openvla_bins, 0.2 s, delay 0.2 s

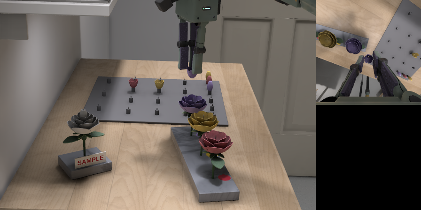R 72 -87 1080, -3 93 38, -41 -36 84, 24. Base. Camera 1327, 3 -93 -37

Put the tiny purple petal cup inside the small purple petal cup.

128 141 123 129 126 127 47 128 128 128
